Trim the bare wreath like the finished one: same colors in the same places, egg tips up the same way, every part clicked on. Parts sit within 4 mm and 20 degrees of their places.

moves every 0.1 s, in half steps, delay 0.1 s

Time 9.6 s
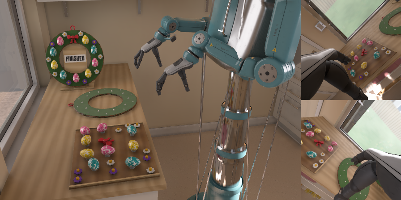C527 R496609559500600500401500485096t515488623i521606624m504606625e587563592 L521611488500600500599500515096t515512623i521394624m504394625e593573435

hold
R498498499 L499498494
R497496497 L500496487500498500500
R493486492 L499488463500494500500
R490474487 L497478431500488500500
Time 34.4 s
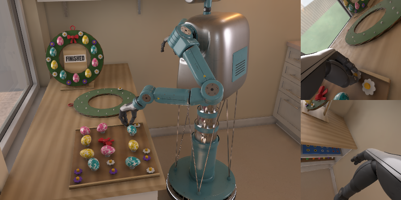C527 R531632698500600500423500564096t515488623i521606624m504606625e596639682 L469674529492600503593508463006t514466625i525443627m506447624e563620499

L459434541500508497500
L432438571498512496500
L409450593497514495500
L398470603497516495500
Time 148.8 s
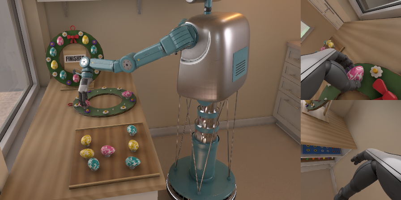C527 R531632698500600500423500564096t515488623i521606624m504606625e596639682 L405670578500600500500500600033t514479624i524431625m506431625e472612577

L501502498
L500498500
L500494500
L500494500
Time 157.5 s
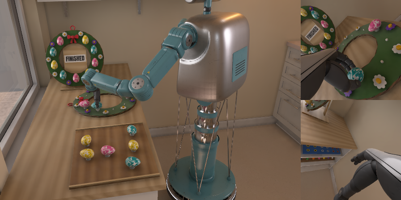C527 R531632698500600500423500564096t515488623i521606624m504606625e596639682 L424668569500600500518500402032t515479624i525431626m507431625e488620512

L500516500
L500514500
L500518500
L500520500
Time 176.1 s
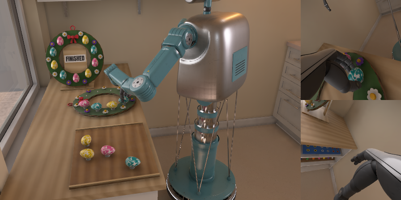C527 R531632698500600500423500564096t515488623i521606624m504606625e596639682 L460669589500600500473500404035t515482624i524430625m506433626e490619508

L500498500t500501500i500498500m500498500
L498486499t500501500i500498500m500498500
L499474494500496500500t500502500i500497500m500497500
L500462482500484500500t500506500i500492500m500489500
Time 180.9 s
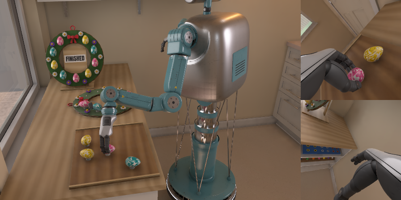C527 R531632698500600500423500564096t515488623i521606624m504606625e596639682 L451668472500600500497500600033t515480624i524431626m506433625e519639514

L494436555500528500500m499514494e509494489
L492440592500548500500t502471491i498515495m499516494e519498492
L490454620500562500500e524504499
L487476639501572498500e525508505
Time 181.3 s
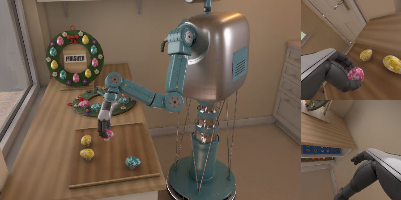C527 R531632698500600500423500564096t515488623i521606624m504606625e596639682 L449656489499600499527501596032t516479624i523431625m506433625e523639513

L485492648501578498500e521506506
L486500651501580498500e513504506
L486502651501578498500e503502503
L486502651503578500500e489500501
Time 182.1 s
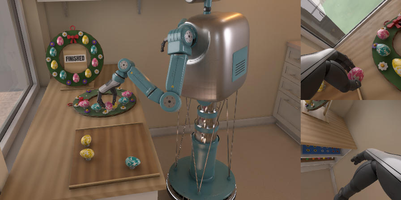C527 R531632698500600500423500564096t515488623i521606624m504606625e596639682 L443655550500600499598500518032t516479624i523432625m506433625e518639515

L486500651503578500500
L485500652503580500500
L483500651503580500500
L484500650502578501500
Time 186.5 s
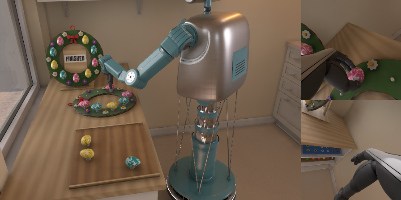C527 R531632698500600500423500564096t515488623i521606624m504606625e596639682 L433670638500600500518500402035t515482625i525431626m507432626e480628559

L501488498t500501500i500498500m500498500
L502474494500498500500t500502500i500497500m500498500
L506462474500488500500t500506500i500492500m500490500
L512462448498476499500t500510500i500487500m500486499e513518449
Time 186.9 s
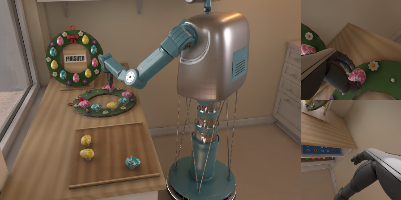C527 R531632698500600500423500564096t515488623i521606624m504606625e596639682 L434664634500600500523500403046t514486625i524424626m507425626e480628556

L519476413498460499500i500488500m500487499
L526492385500448500500
L533498367500442500500t501501500i499497500
L535500361500438500500e574522387
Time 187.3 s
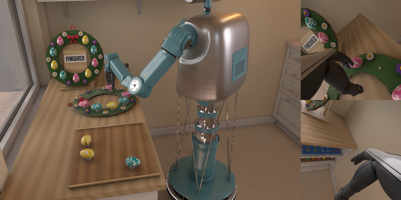C527 R531632698500600500423500564096t515488623i521606624m504606625e596639682 L440661610499600500557500418062t515492625i524415626m507415625e489634535

L534502360498436499500e585516399
L532502359498436499500e592510409
L532502359498436499500e596506420
L532502359498436499500e601504433
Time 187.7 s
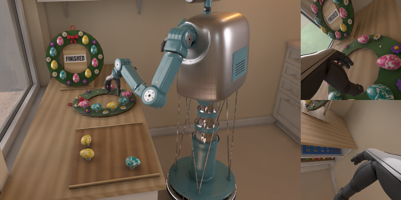C527 R531632698500600500423500564096t515488623i521606624m504606625e596639682 L446661585500600501584501447062t515492625i524415626m507415625e507636516

L532502359498436499500e605502446
L534502357498436499500
L534504357498436499500
L534504357498436499500
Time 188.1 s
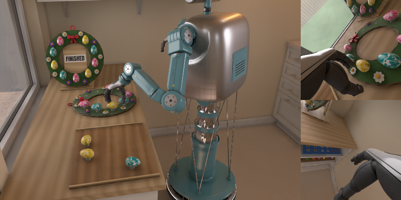C527 R531632698500600500423500564096t515488623i521606624m504606625e596639682 L453661556500600501599501489062t515492625i524415626m507415625e530636507

L534504357498436499500
L535504358498434499500
L535504358498434499500
L534504357498436499500
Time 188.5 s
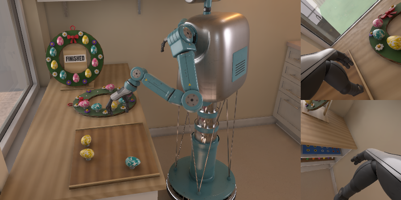C527 R531632698500600500423500564096t515488623i521606624m504606625e596639682 L460661527499600501594501535062t515492625i524415626m507415625e548634507

L534504357500436497500e543478488
L535506358500436497500e530472478
L534504357498434499500e520484488
L535504358498434499500e509498502
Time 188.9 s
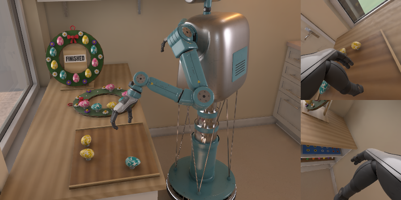C527 R531632698500600500423500564096t515488623i521606624m504606625e596639682 L467661498499600501569500572062t515492625i524415626m507415625e555630505

L535504358498436499500e496502502
L534504360498436499500e484502495
L531504363498438499500e473500489
L529504372500442500500
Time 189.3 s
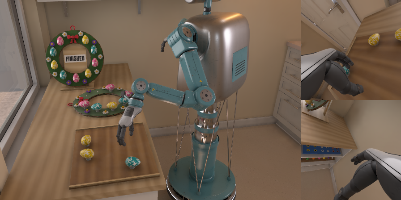C527 R531632698500600500423500564096t515488623i521606624m504606625e596639682 L474661469500600500530500595062t515492625i524415626m507415625e553630504

L526506398500452500500
L520510428500466497500
L510514462498482499500
L504518485
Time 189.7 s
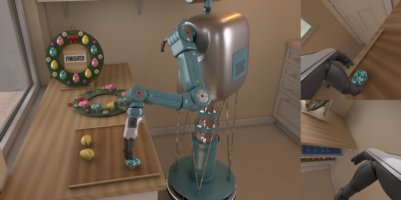C527 R531632698500600500423500564096t515488623i521606624m504606625e596639682 L478662453500600500505500600062t515492625i524415626m507415625e548630502

L503512497500498500500
L500506500
hold
hold
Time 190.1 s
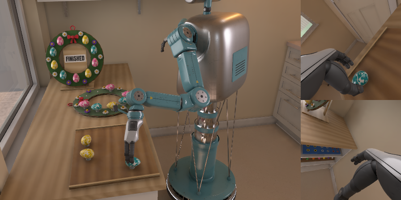C527 R531632698500600500423500564096t515488623i521606624m504606625e596639682 L479664452500600500504500600062t515492625i524415626m507415625e547630502

hold
L502510501t500495500i500504500m500505500
L502522501
L502530501i500504500m500505500
L502530501t500496500i500504500m500505500
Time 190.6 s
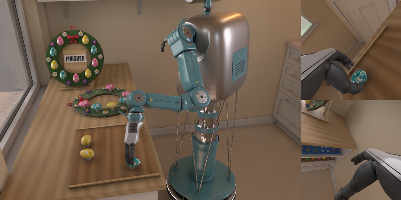C527 R531632698500600500423500564096t515488623i521606624m504606625e596639682 L479667453500600500504500600053t515487625i524418626m507419626e548631503

L502524501t500496500i500505500m500505500
L500518500t500496500i500505500m500505500
Lt500496500i500505500m500505500
Lt500496500i500506500m500505500
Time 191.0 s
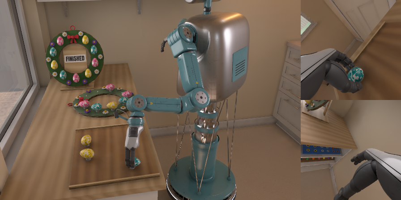C527 R531632698500600500423500564096t515488623i521606624m504606625e596639682 L479671453500600500504500600043t516483625i523424626m507425626e548632505

L500500500t500496500i500506500m500506500
Lt500496500i500506500m500506500
Lt499500500i500506500m500506500
L500498500t500493499i500503499m499502499
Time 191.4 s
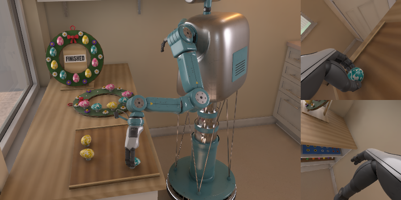C527 R531632698500600500423500564096t515488623i521606624m504606625e596639682 L479671453500600500504500600036t515482625i524430626m507431626e548632505

L499484502t501481496i499507498m499506497
L498466506500504500500t503470491i499511496m499510495
L490446525500512500500t503470491i498513496m500513495e507484485
L482436550500522500500t502471491i498516496m500515495
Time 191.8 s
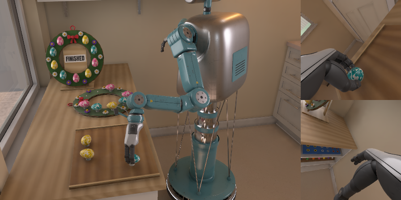C527 R531632698500600500423500564096t515488623i521606624m504606625e596639682 L478665455500600500508500600032t516478624i524430625m506431625e549631503

L470440584500538500500
L460454612500552500500
L455474628501560498500e507498498
L452490636501564498500e500498497
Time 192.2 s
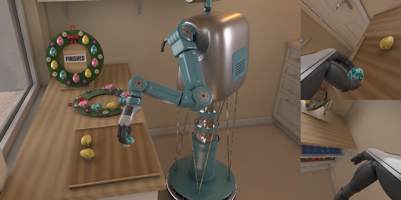C527 R531632698500600500423500564096t515488623i521606624m504606625e596639682 L469655479500600500545500589032t515478624i524431626m507431625e550629502

L450500637500564500500e490500497
L451502640502564501500e478502495
L452502639503564500500e465502492
L449500639503564500500e451502491
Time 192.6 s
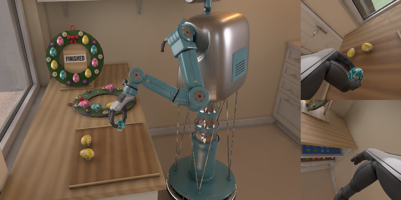C527 R531632698500600500423500564096t515488623i521606624m504606625e596639682 L459655508500600499580500560032t515478624i524431626m507431625e546630501

L449500639503564500500e438500491
L449500639502566501500
L450500637500566500500
L449502639500564500500
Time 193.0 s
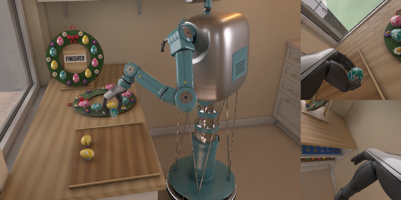C527 R531632698500600500423500564096t515488623i521606624m504606625e596639682 L449655536500600499598500518032t515478624i524431626m507431625e531629500

L449502639503564500500
L449500639503564500500
L449500639503564500500
L447500638502564501500
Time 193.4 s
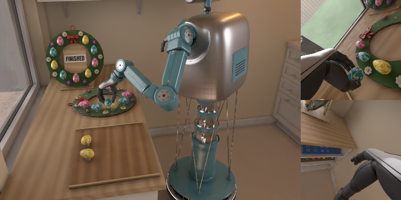C527 R531632698500600500423500564096t515488623i521606624m504606625e596639682 L440655561501600499598499479032t515478624i524431626m507431625e509628503

L447500638502564501500
L449498639502564501500
L449498639503564500500
L447500638503564500500
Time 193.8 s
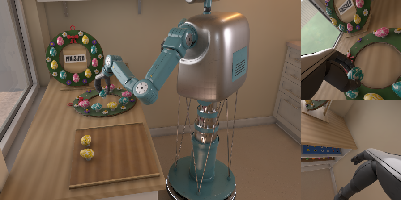C527 R531632698500600500423500564096t515488623i521606624m504606625e596639682 L429655589501600499578499438032t515478624i524431626m507431625e488624517

L447500638503564500500
L447500638503564503500
L449498636503562503500
L452500629502558501500
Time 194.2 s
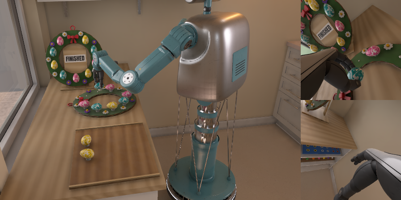C527 R531632698500600500423500564096t515488623i521606624m504606625e596639682 L419656617501600499543499410032t515478624i524431626m507431625e474621542

L462512603502548501500
L474526574502534501500
L486536540502518501500
L493532515
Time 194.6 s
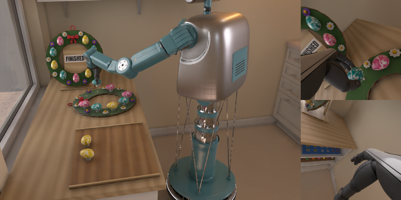C527 R531632698500600500423500564096t515488623i521606624m504606625e596639682 L413660633501600500518500402032t515478624i524431626m507431625e469613564

L497522503
hold
hold
hold
hold
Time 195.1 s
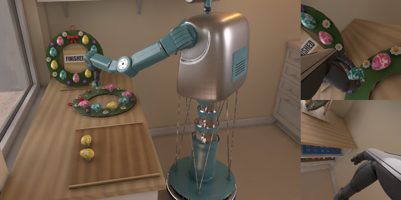C527 R531632698500600500423500564096t515488623i521606624m504606625e596639682 L413663634500600500518500402032t515478624i524431626m507431625e470613565

L498510499
L498520499
L498524499
L498522499
L500518500
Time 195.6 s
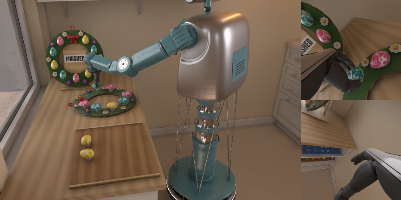C527 R531632698500600500423500564096t515488623i521606624m504606625e596639682 L412666633500600500518500402032t515478624i524431626m507431625e470614566

L502516501
L499514502
L500516500t503471491
L500514500
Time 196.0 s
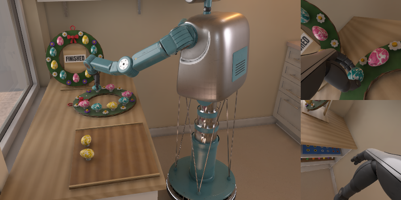C527 R531632698500600500423500564096t515488623i521606624m504606625e596639682 L412670633500600500518500402032t515478624i524431626m507431625e470614567

L501518498
hold
hold
L501510498
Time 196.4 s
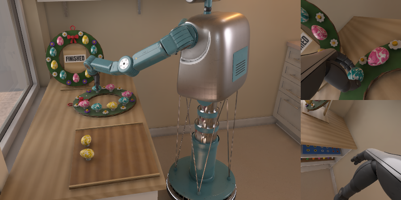C527 R531632698500600500423500564096t515488623i521606624m504606625e596639681 L412670634500600500518500402032t516479624i524431626m507432625e471614568

L501502498
L501496498
L501494498
L501492498
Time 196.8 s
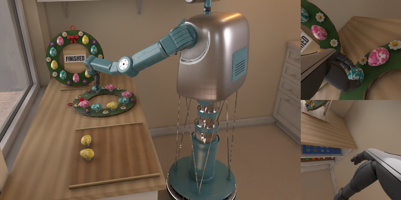C527 R531632698500600500423500564096t515488623i521606624m504606625e596639682 L412670634500600500518500402032t516478624i524431626m507432625e470614567

hold
L498494499
hold
hold
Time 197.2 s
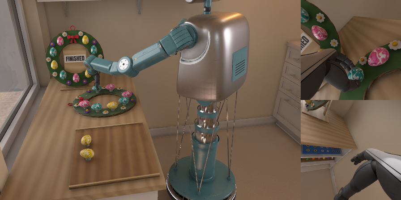C527 R531632698500600500423500564096t515488623i521606624m504606625e596639682 L412669633500600500518500402032t516478624i524431626m507432626e470614567

hold
L500498500t501485497i499508498m499507498
L500502500t500499500i500500501m500501500
L500502500t500501500i500499500m500499500
L500498500t500501500i500498500m500498500
L501488498t500501499i500498499m500498499
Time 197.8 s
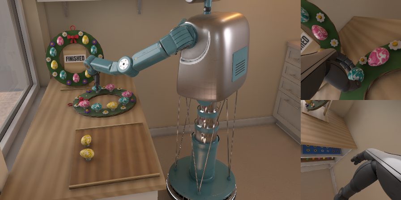C527 R531632698500600500423500564096t515488623i521606624m504606625e596639682 L412669633500600500518500402037t516481625i524429626m507430626e470614567

L501474496500496500500t500502500i500498500m500498500
L500464477500484500500t500507500i500492500m500491500
L504462457500468500500t500511500i500488500m500487500
L506474425500444500500t500511500i500487500m500486500
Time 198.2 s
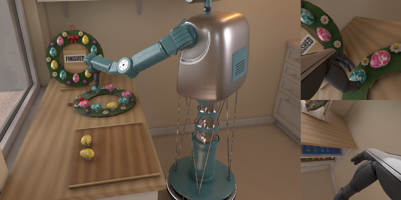C527 R531632698500600500423500564096t515488623i521606624m504606625e596639682 L412664630500600500526500403046t515485624i524423626m507424626e471617559

L509490404500426500500
L510498389501416498500e542542395
L510498387501410498500
L509500384501408498500
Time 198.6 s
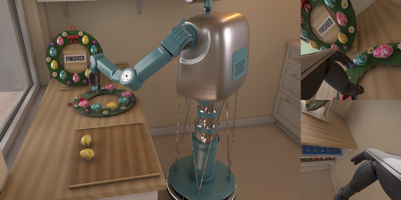C527 R531632698500600500423500564096t515488623i521606624m504606625e596639682 L414662610500600500571500430066t515494624i524413626m507413626e479625537

L509500384500408500500
L509500384500408500500
L509500384498408499500
L509502384498408499500
